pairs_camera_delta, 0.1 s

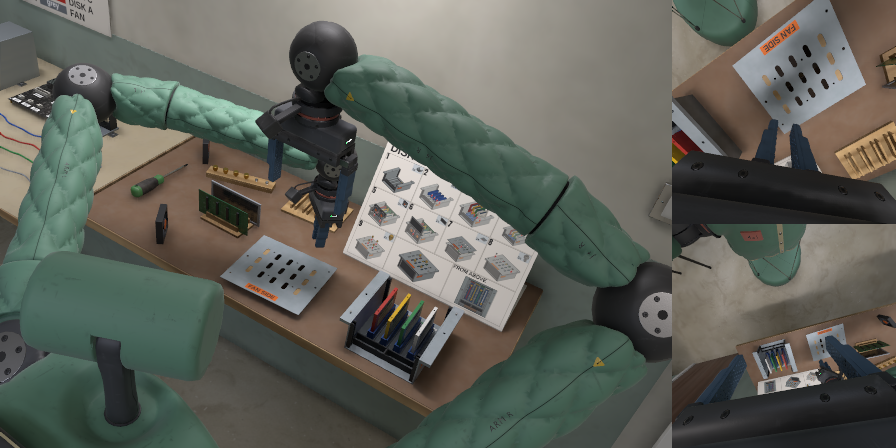R -43 -53 956, -13 78 61, -82 -43 37, 110. L -38 31 1426, -18 78 60, -26 -62 74, 18. Base. Camera 1034, 13 -78 -61

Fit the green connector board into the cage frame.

R: position x=-1 y=+0 z=+0 | L: position x=-50 y=-28 z=+25 rotation rx=-0.9 ry=+7.8 rz=+5.4 | base forward=+0 left=+0 turn_left=+0.0
